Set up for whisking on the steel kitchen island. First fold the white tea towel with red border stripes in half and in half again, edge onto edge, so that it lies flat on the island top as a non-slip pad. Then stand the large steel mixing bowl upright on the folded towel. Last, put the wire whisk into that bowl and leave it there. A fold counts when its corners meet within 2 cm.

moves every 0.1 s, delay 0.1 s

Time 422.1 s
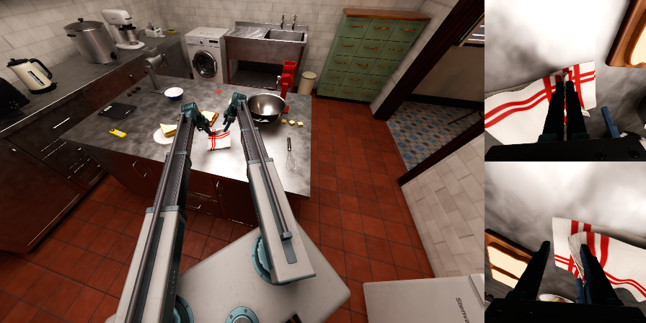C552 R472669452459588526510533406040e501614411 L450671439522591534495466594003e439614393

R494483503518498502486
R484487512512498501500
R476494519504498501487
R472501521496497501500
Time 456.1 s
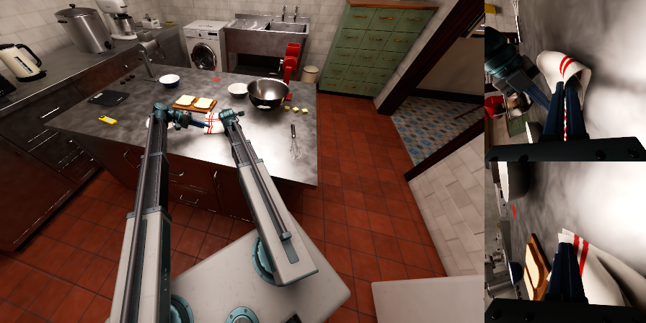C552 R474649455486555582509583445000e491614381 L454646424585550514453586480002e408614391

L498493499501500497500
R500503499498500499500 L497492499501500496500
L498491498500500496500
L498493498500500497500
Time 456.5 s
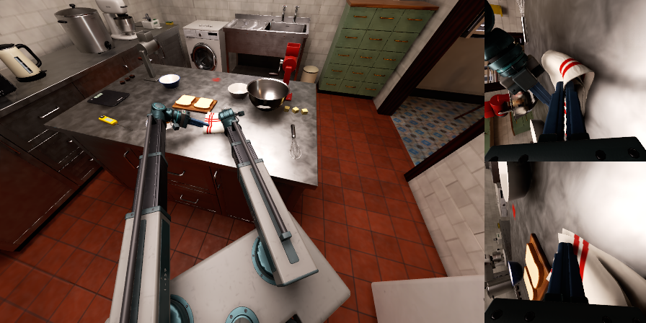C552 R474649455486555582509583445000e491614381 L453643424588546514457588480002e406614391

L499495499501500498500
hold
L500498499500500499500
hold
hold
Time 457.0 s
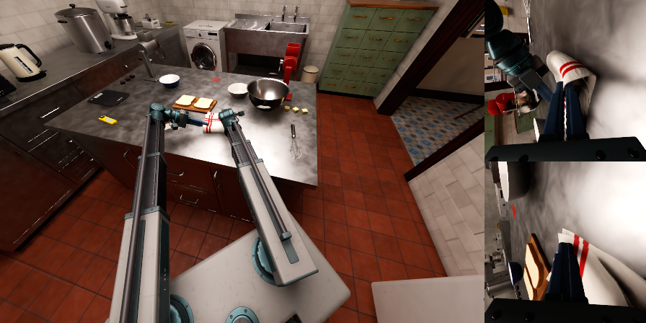C552 R474649455486555582509583446000e490614381 L453642423589544515459589481002e405614390

hold
hold
hold
L500500500500500500500
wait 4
L500500498504502501500
L500501496509504502500
L500502494511506503500
L500503494511506504500
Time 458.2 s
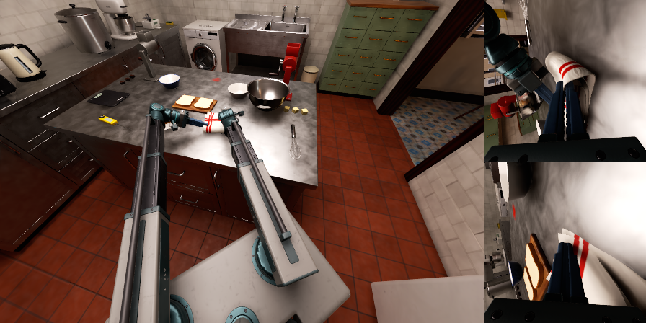C552 R474649455486555582509583446000e490614381 L453642422588545515456589490002e405614389

L500502495510505503500
L500501496508505503500
L500501497505503502500
hold
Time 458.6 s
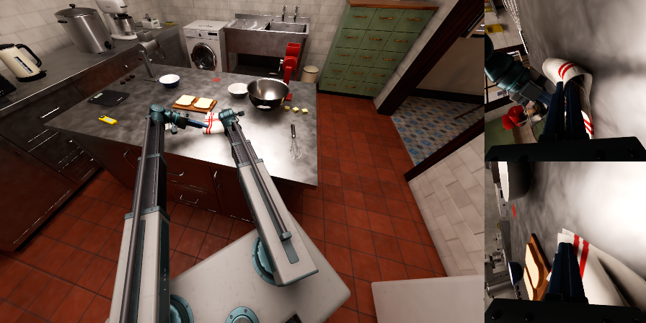C552 R474649455486555582509583445000e490614381 L453643420587547514452588505002e406614387

hold
hold
L500499500
L500500499503501501500
L500501497507504502500
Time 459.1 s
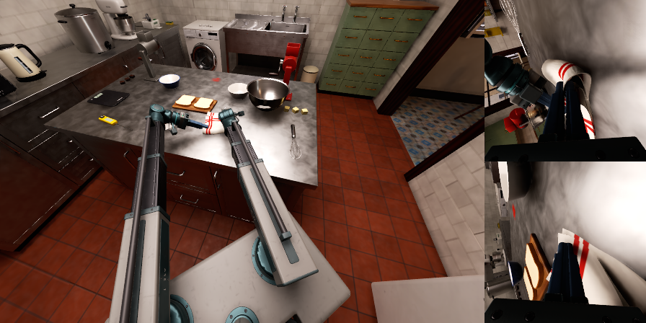C552 R474649455486555582509583446000e490614381 L453643420587547515452587506002e406614387

L500501495512507503500
L500502493514508504500
L500502493515508504500
L500502494513508504500
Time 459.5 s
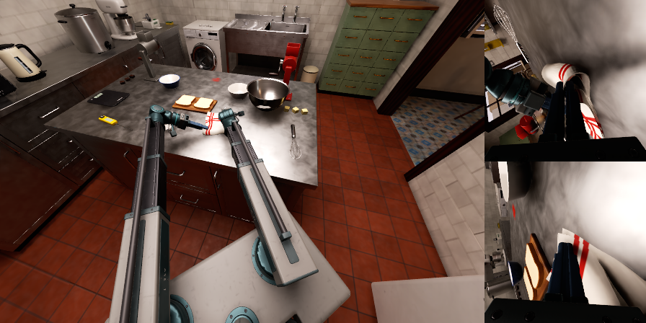C552 R474649455486555582509583446000e490614381 L453644418586548514449582526002e407614385

L500502496509506503500
hold
hold
L500499499501500500500
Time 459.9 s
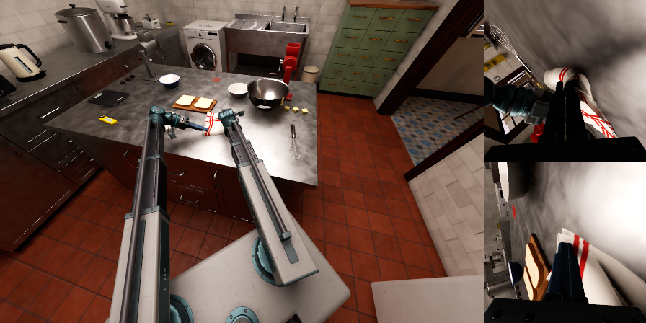C552 R474649455486555582509583445000e490614380 L453645417586550514449577538002e407614384

hold
hold
hold
hold
L500500498505504502500
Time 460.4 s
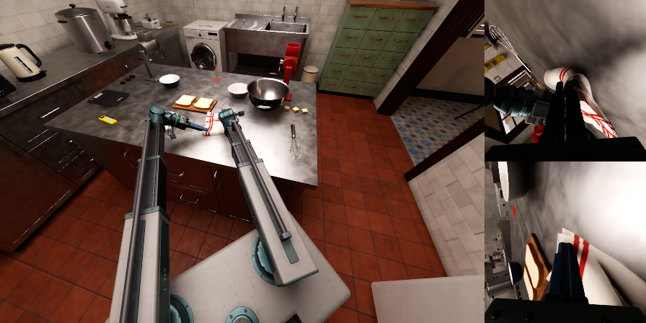C552 R474649455486555582509583445000e490614380 L453645417586549515449577539002e407614384

L500501496511507503500
L500502495514508504500
L500502494513508504500
L500502495512508503500
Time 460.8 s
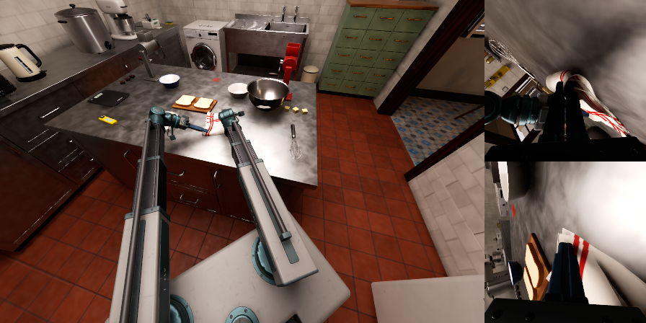C552 R474649455486555582509583445000e490614381 L453646415585551514451565557002e407614382

L500501496510507503500
hold
L500500498502501501500
hold
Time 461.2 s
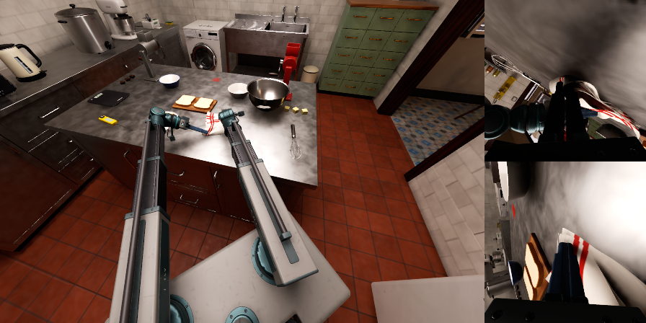C552 R474649455486555582509583445000e491614380 L453647414584552514453558566002e408614381

hold
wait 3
L499498501494497498500
L499497503488493497500
L499497505484491496500
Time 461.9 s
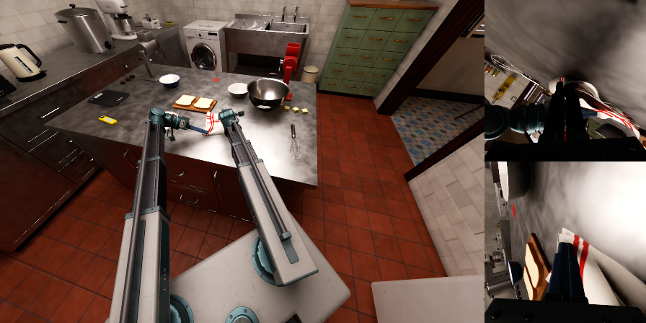C552 R474649455486555582509583445000e491614380 L453646415584552515451562561002e408614382

L499496506482490495500
L500495507482490495500
L500495507482490495500
L500496507482490495500
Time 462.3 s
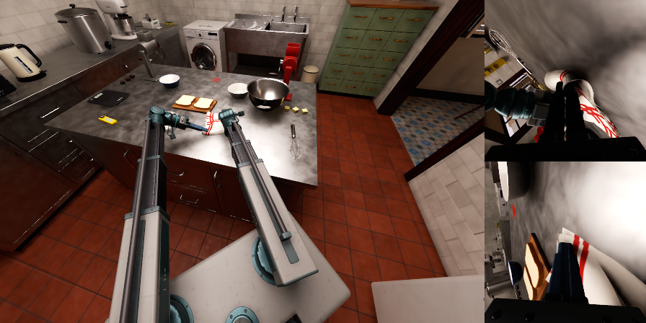C552 R474649455486555582509583445000e491614380 L453645417586549514449578536002e407614385

L499496507483490495500
L500495507483490495500
L500496506484491495500
L500496506487493496500
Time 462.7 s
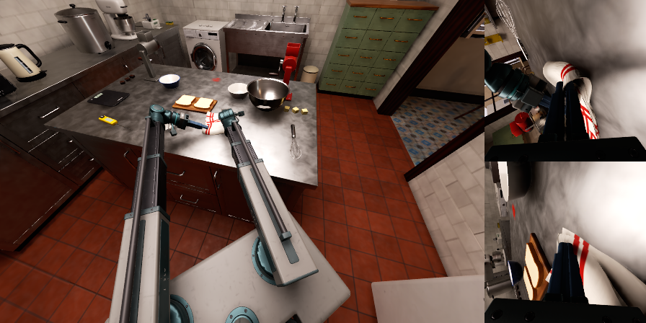C552 R474649455486555582509583445000e491614380 L453643420587547514452587507002e406614388

L499497505490494497500
L499498503494497498500
L500499500498499499500
hold
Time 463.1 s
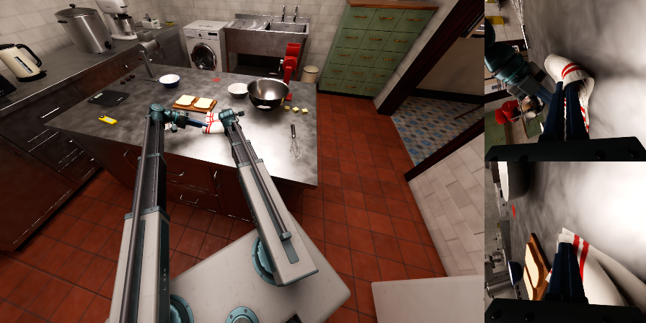C552 R474649455486555582509583445000e491614380 L452642422588545514455589492002e405614389

hold
hold
R501498500501500500500
R500492499504500500500
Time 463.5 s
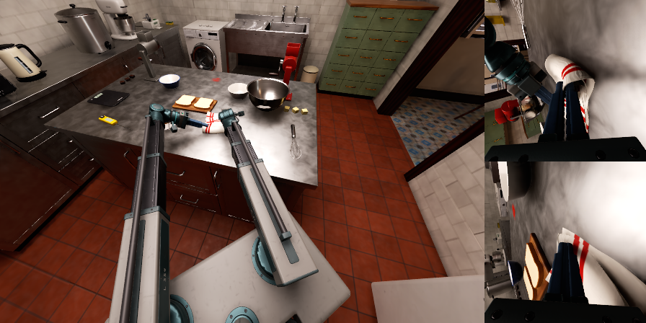C552 R474648455486555582509584446000e491614380 L453643422588545515455589492002e405614389

R500485499507498501500
R497480500509496502500
R490481505509491502500
R481484512507486502500
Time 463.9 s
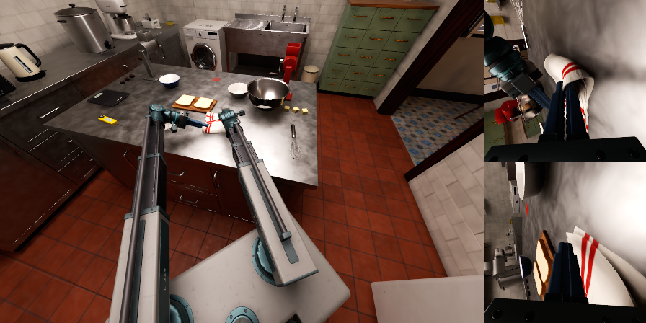C552 R472642456479545587511589457000e493614378 L453643421588545515455589492002e405614388

R475489516504485501500
R471495517502485500500
R471500514499486500500
R473502511498486499500
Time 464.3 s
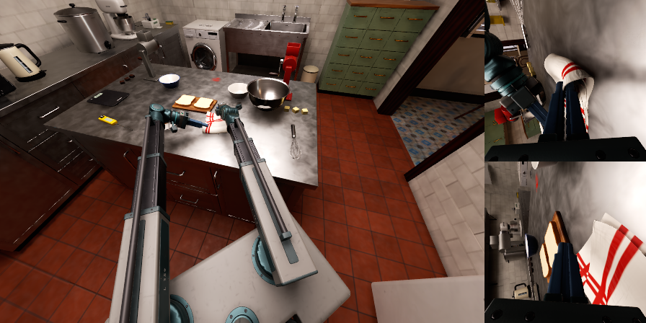C552 R459641464458543580520590462000e492614388 L453643421588545515455589492002e405614388

R478504507497487498500
R484505504497490498500
R491503501498494499500
L500498499
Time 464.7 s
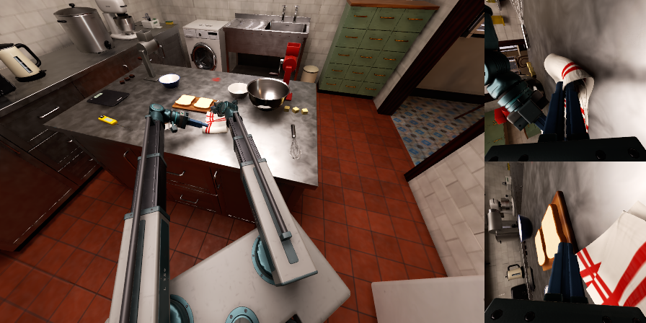C552 R454643466450546573526589462000e492614396 L453643421588545515455589492002e405614388

hold
hold
R501504498498500498500
R501509498496501496500
R501509498495501497500
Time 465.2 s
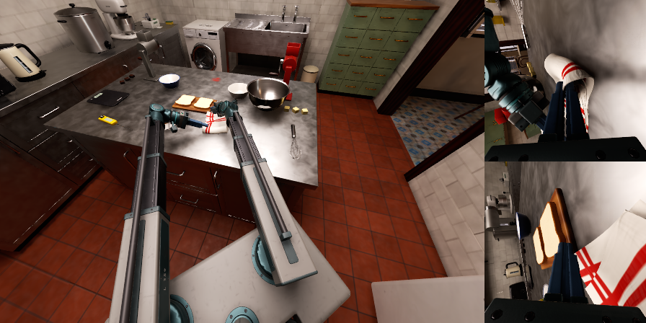C552 R454646465451550571529587459000e491614396 L453643421588545515455589492002e405614388

R501508498496500497500
R501506499497500497500
R500504499497500498500
R499503499497500499500
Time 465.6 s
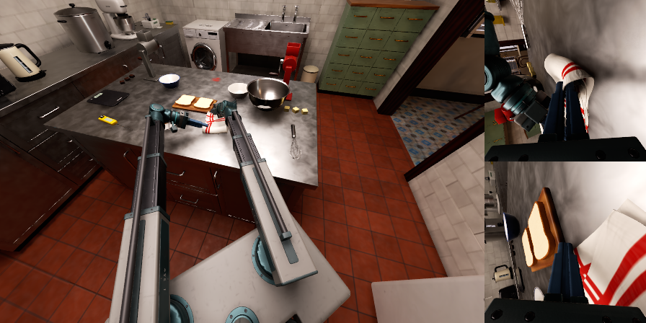C552 R454649465453555569531584455000e490614398 L453643421588545515455589492002e405614388

R500502499498500499500
hold
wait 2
R500501498
R500501497
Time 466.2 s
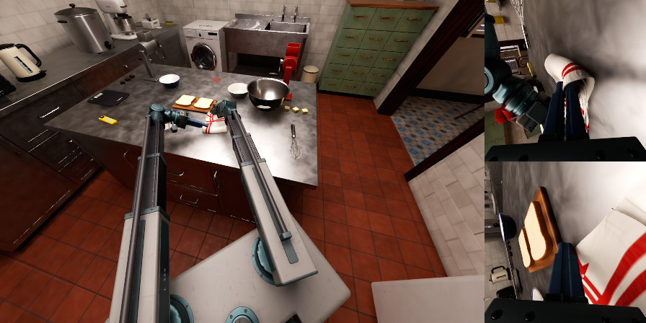C552 R454649465453556568532583453000e490614399 L453643422588545515455589492002e405614389

R499501495
R499501494
R499501494
R499501494
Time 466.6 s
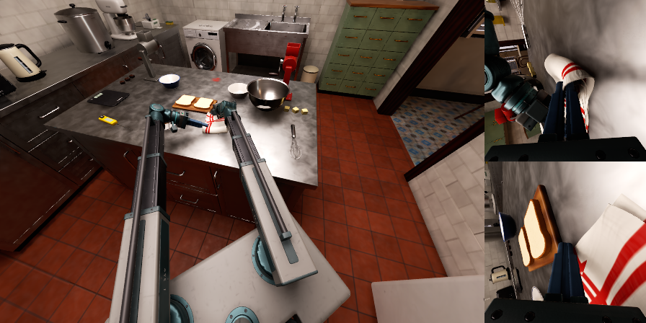C552 R454649464453556568532583453000e490614397 L453643422588545515455589492002e405614388

R499501495
R499501495
hold
hold
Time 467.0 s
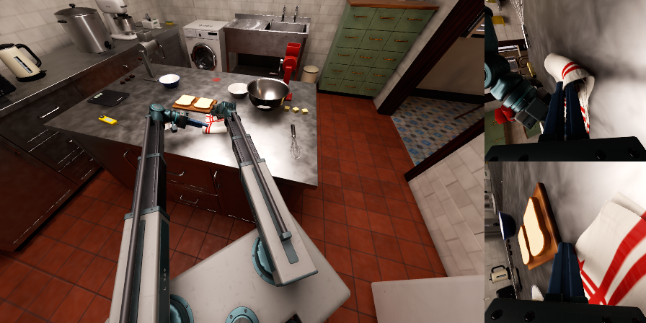C552 R454649462453556568532583453000e489614396 L453643422588545515455589492002e405614389

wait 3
R499501497
R499501495 L500500498
R499501494
R500501495 L500499498
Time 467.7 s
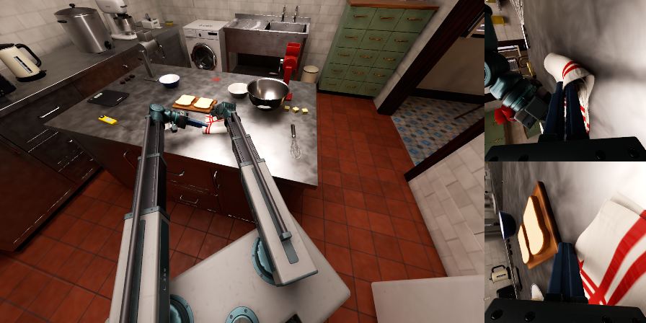C552 R453649461453556569531583454000e489614395 L453643421588545515455589492002e405614388

R499501495 L500499498500500500500
R499501495 L500499497
hold
hold
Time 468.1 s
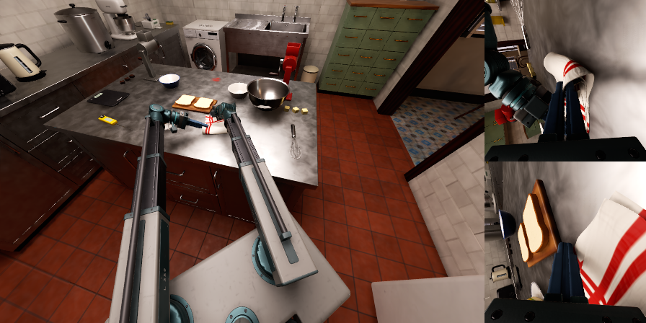C552 R453649460453556569531583454000e489614394 L453643421588545515455589492002e405614388

hold
R500497498501500500500
R500493498502501501500
R499489501504505502500
R498488503504509502500
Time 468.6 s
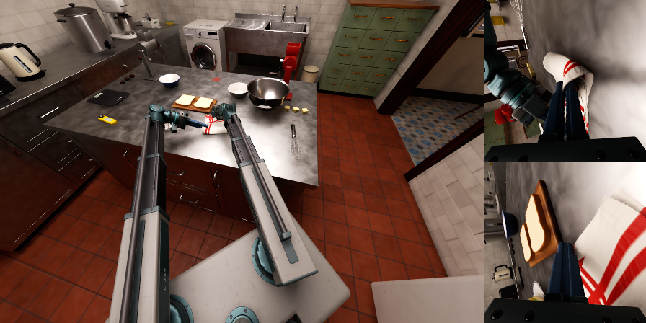C552 R453647460456552573527586456000e489614391 L453643420588545515455589492002e405614387

R496492505502512501500
R496496505500513500500
R497500504499512499500
R499501503498510499500
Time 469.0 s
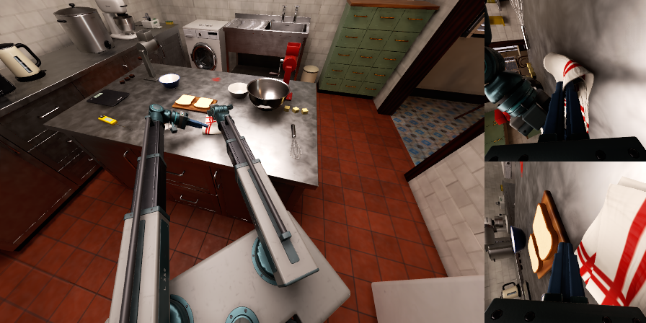C552 R452646462468551580520586453000e481614389 L453643420588545515455589492002e405614387

R500501501
R501499499499502500500
R501498499
hold
